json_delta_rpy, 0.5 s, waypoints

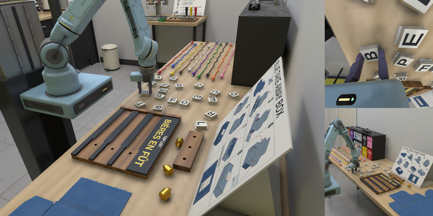R 437 122 21, 0 0 -100, 96 30 0, 35. Base. Camera 868 -736 473, -34 80 -49, 93 38 -4

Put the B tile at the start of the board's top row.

{"arm": {"position": {"x": 4.5, "y": -21.7, "z": 41.2}, "rotation": {"roll": 0.0, "pitch": -0.1, "yaw": 11.0}, "grip": 0.00}, "base": {"forward": 0.0, "left": -0.6, "turn_left": 0.0}}
